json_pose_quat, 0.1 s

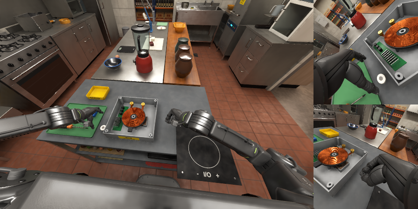R 398 -22 152, -6 43 -90, 99 16 1, 0, tips 13 35 102, 20 41 105, 5 40 104, -8 35 51, -18 34 46. L 387 366 120, 0 0 -100, -100 2 0, 81, tips 13 9 103, 20 -88 105, 5 -89 105, -8 -34 55, -18 -33 50. Base. Head 6 51. Camera 127 9 624, 62 6 -78, 10 -99 0
{"right": {"position": [0.398, -0.022, 0.152], "rotation": [0.169, -0.631, -0.742, -0.148], "gripper": 0.000, "thumb": [0.013, 0.035, 0.102], "index": [0.020, 0.041, 0.105], "middle": [0.005, 0.040, 0.104], "ring": [-0.008, 0.035, 0.051], "little": [-0.018, 0.034, 0.046]}, "left": {"position": [0.387, 0.366, 0.120], "rotation": [0.002, -0.701, 0.713, -0.001], "gripper": 0.081, "thumb": [0.013, 0.009, 0.103], "index": [0.020, -0.088, 0.105], "middle": [0.005, -0.089, 0.105], "ring": [-0.008, -0.034, 0.055], "little": [-0.018, -0.033, 0.050]}, "base": [0.000, 0.000, 0.000], "head": [0.100, 0.899]}

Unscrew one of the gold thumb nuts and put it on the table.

{"right": {"thumb": [0.013, 0.036, 0.101], "index": [0.020, 0.040, 0.104], "middle": [0.005, 0.039, 0.104]}, "left": {"position": [0.437, 0.327, 0.118], "rotation": [0.001, -0.643, 0.766, -0.002], "gripper": 0.059, "thumb": [0.013, -0.007, 0.104], "index": [0.020, -0.076, 0.106], "middle": [0.005, -0.077, 0.105], "little": [-0.017, -0.033, 0.049]}}
